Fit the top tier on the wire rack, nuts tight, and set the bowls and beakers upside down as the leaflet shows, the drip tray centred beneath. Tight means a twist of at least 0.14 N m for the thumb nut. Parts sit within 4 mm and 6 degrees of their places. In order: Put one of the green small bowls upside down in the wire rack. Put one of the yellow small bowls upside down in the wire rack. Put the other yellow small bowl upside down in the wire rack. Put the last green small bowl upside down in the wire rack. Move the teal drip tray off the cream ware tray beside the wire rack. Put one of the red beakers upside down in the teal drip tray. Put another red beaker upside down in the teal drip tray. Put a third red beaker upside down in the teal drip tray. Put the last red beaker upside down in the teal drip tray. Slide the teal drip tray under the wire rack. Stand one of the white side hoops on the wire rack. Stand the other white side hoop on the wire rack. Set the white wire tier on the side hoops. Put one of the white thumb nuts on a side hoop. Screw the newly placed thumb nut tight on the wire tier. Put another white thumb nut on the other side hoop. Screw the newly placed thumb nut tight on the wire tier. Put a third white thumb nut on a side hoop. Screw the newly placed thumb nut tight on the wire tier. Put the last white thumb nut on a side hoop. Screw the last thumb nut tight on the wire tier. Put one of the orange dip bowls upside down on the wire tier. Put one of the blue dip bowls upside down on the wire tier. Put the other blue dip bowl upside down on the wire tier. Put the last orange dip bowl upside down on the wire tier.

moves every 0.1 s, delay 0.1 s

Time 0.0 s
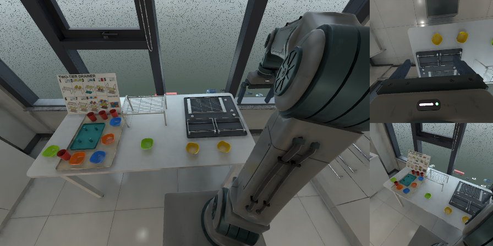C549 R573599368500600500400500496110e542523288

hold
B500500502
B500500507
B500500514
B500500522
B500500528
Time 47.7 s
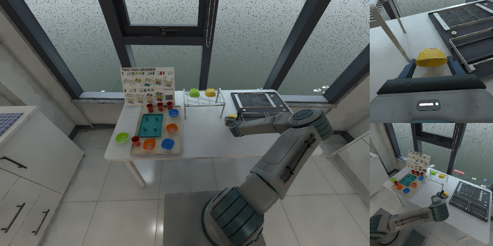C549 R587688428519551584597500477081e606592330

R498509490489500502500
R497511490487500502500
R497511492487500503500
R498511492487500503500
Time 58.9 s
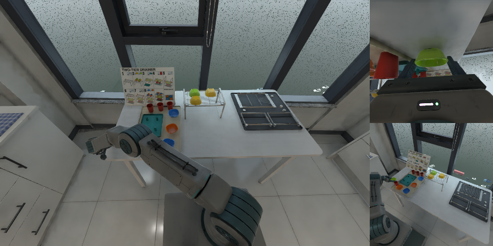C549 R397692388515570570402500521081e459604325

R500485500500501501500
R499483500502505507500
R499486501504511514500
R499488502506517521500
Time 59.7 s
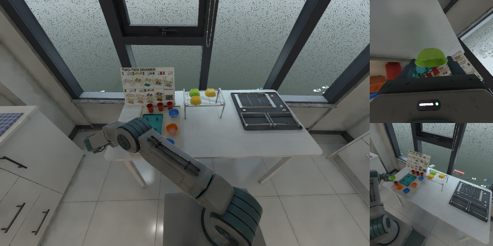C549 R396683390508566574433448553081e460594324

R498496503506524532500e497494492
R497497504505524533500e498495493
R497497503505523533500
R498498503505523533500
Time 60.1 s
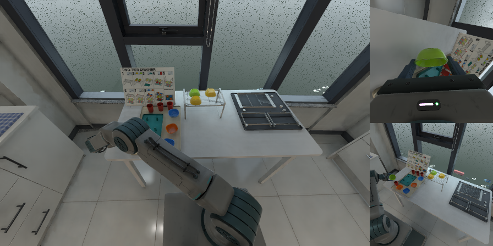C549 R395681391503562579493422562081e459593321

R498498503504523533500
R497500503504523534500
R497500503504523534500
R497501503504523534500
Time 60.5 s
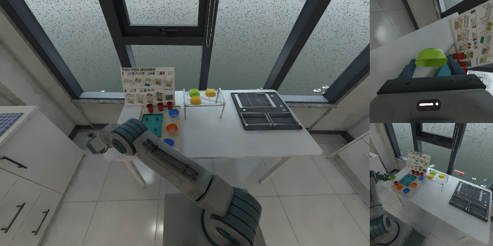C549 R394681393500558582544427552081e458593320

R498501502503522534500
R499502503503522534500
R499503503503522534500
R498505502503520533500
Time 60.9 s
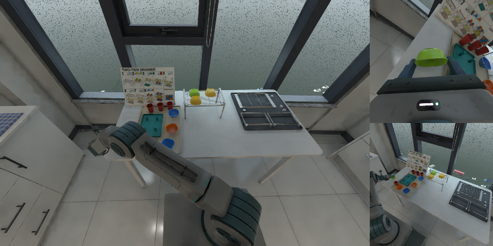C549 R393682394499553585587459527081e456596318

R498505501502518531500
R499504501502515525500
R500505501501511519500
R500507500501507512500
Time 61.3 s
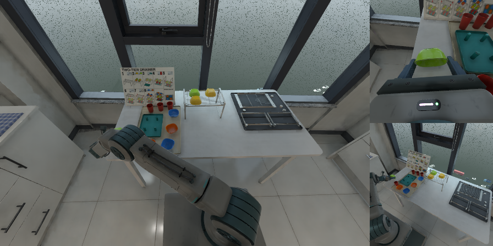C549 R392685395498550587600497504081e455599318

R500508500500503505500
R500508498499501501500
R501508497497500500500
R501507494493500500500
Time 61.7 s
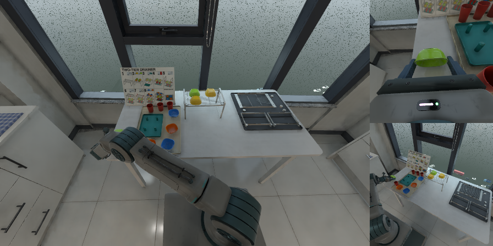C549 R392688394498551586600499503081e455601318

R500507491489500500500
R500510490487500500500
R501510491487500500500
R501510492487500499500
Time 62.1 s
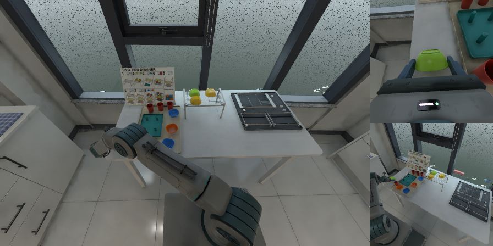C549 R392692389498567574600500502081e458599322

R500511493487500499500
R500511495489500500500
R500508498491500500500
R500504499
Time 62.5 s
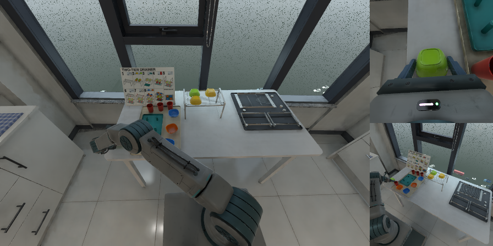C549 R392696388499577564600499502081e461600327

hold
hold
hold
R501493500
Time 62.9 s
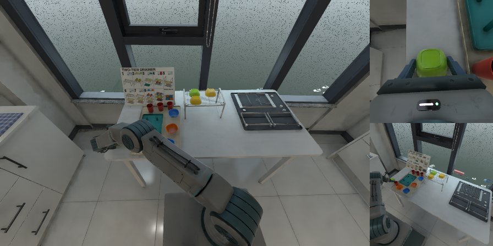C549 R392696387499577563600499503081e461601327

R502485501e502486498
R508475505
R516468509500499500500
R530464516500499499500
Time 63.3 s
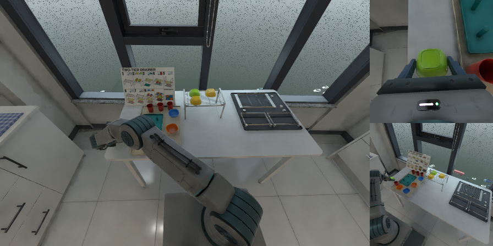C549 R396687389499577563600499503081e464591328

R541462522500498498500
R548464524
R551467524500498498500
R554471523
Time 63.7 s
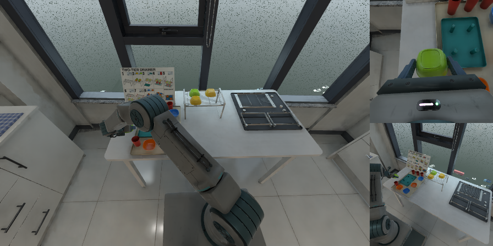C549 R418670400499577564600496506081e478573332

R555473523500498498500
R556475522501498499500
R557477521501499499500
R558478521501499499500
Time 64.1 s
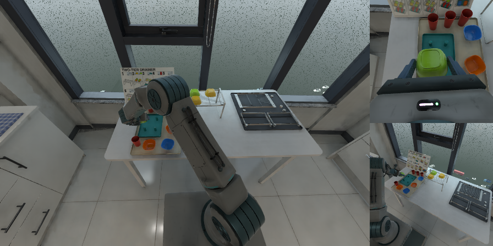C549 R439661408498577564600495508081e493558333

R559479521502499499500
R559480521503499499500
R559482520503500500500
R559483521503501500500
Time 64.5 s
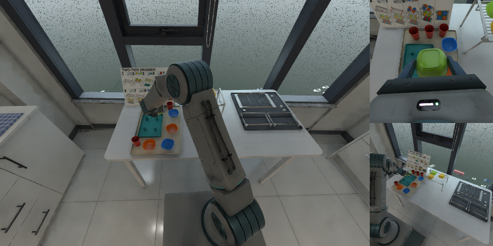C549 R467652418498574567599494509081e507548331

R561484521503501500500
R561486521504501501500
R561487520504501501500
R561489520504501501500
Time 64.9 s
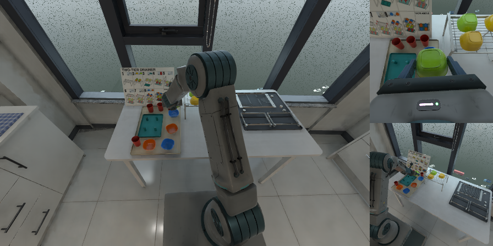C549 R493646426498570571600495508081e519543329

R561490521504501502500
R562492521505502502500
R562494522505502502500
R561497522505502502500
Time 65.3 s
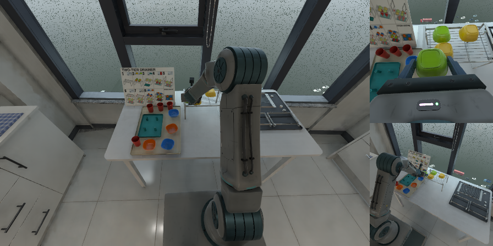C549 R519643435498565576600497505081e538543332

R561500523504502502500
R559506524504501502500
R555511524504501501500
R546516522504501501500
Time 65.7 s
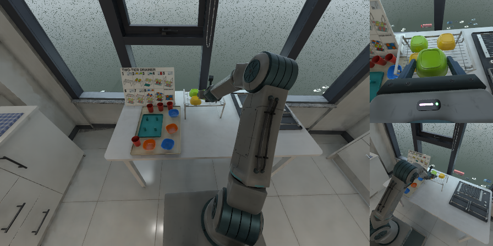C549 R540646444498561579600499503081e559551336

R533519518503501501500
R520519513e519521510
R509515508e509515508
R503508503501500500500e504508504
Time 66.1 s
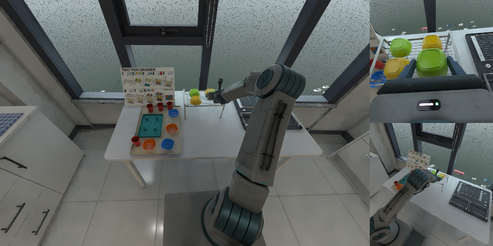C549 R550654450498559580600500503081e568560340

R500503501e502503502
R501501500
R500500500
hold
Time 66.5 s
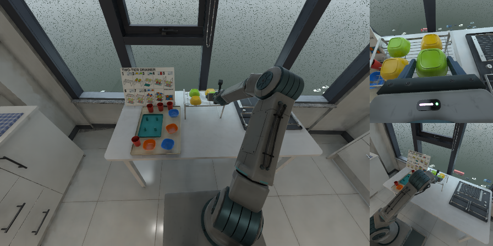C549 R550654450498559581600500503081e569561341

hold
R500506501499500500500
R500513503498500501500
R500516504498500501500
R500514503
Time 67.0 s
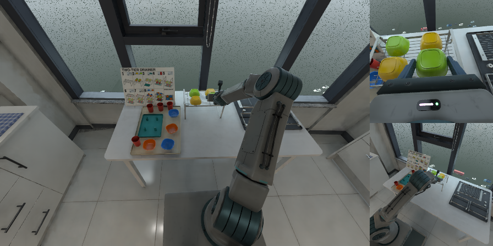C549 R550658451497560580600501503081e569564343

R500512501
R500510500
R500506500
hold
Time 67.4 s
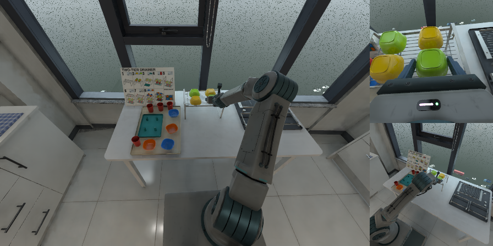C549 R550663452497561579600501503081e570567344

hold
R500500500499500500510
hold
hold
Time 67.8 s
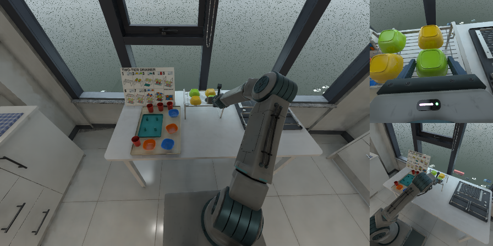C549 R550663452497561579600501503091e570567345

hold
hold
hold
R500494496
R500488492
